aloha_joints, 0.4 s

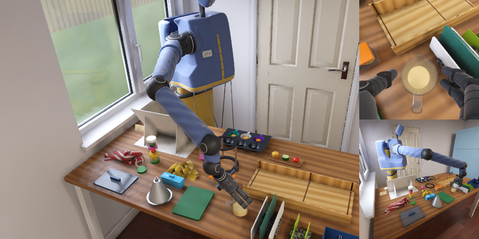R joints 85 43 -107 51 -62 38 110, 942 -467 108, 4 50 -86, 100 -10 -1, 97, tips 0 -60 177, 15 60 178, -15 60 178. Torso joints 847. Base. Camera 1796 -1179 1132, -78 41 -47, 51 85 -10
[1.480, 0.757, -1.864, 0.898, -1.078, 0.663, 1.919, 0.64, 0.000, -0.060, 0.177, 0.015, 0.060, 0.178, -0.015, 0.060, 0.178, 0.847, 0.000, 0.000, 0.000]

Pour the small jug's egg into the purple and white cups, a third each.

[1.421, 0.740, -1.845, 0.858, -1.037, 0.652, 1.909, 0.63, 0.000, -0.061, 0.177, 0.015, 0.059, 0.178, -0.015, 0.059, 0.178, 0.847, 0.000, 0.000, 0.000]
